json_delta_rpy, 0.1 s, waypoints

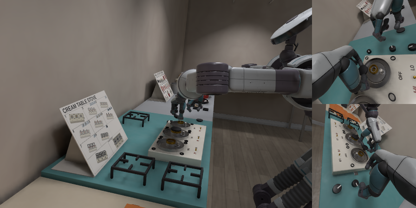R 582 -237 117, 2 2 -100, 64 77 2, 35, tips 23 20 140, 23 97 142, 8 54 93. L 670 -62 101, 2 -1 -100, -61 79 -2, 19, tips 24 -31 133, 25 -85 135, 8 -56 79. Base. Camera 480 1355 532, 22 -95 -24, -97 -24 8

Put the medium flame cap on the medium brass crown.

{"right": {"position": {"x": -7.6, "y": -40.6, "z": -7.0}, "rotation": {"roll": -0.2, "pitch": 0.4, "yaw": 0.4}, "grip": 0.30, "thumb": {"thumb_x": 0.0, "thumb_y": -0.8, "thumb_z": -0.1}, "index": {"index_x": -0.1, "index_y": 0.5, "index_z": -0.1}, "middle": {"middle_x": -0.1, "middle_y": 0.0, "middle_z": 0.3}}, "left": {"position": {"x": -11.5, "y": -14.8, "z": -3.8}, "rotation": {"roll": 0.0, "pitch": 0.1, "yaw": 1.1}, "grip": 0.03, "thumb": {"thumb_x": 0.9, "thumb_y": -8.9, "thumb_z": -2.5}, "index": {"index_x": 1.1, "index_y": 8.9, "index_z": -2.9}, "middle": {"middle_x": 0.0, "middle_y": 0.7, "middle_z": 0.6}}, "base": {"forward": 0.2, "left": -0.5, "turn_left": 0.0}}
